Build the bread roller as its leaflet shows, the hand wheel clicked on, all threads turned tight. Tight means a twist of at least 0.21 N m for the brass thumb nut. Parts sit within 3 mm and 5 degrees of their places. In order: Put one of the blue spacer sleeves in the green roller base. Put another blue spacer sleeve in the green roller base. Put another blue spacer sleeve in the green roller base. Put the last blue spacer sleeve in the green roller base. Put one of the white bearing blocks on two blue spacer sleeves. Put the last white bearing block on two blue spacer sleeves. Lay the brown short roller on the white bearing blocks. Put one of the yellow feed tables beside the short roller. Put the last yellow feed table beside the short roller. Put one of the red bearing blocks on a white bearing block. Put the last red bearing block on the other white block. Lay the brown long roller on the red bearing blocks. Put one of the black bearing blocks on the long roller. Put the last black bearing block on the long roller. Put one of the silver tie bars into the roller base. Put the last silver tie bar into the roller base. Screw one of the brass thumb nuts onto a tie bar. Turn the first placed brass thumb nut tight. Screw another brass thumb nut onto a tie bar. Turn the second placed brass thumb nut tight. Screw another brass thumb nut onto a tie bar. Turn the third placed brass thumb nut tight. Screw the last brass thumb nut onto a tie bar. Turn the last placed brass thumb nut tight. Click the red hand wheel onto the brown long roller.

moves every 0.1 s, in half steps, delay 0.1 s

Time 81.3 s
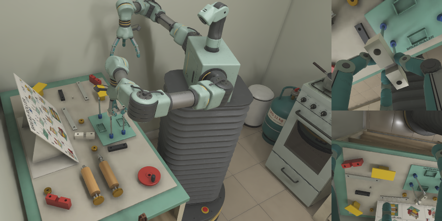C539 R462689598500600500516500401142t500418647i571541647m429541647e492649658 L465712500500600500451500587026t500521647i517489648m482489648e495652436

L500506500
L500510500
L502510501
L502510501
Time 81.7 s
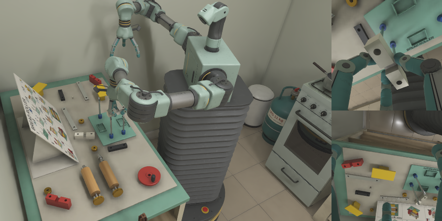C539 R462689598500600500516500401142t500418647i571541647m429541647e492649658 L464714500500600500451500587026t500521647i517489648m482489648e495653437

L503510499
L503510499
L503510499
L503512499
